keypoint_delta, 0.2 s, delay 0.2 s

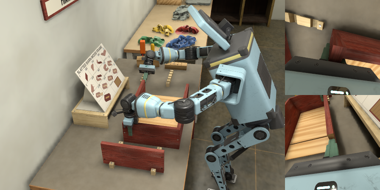R -21 999 1703, -21 52 -83, -97 0 25, 0. L -101 1044 1217, 0 100 0, 23 0 97, 19. Base. Camera 1117, -2 55 84, 100 3 0

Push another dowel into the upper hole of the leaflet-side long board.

R498502491504497497495496499 L502500511495500481504500518 B500500500
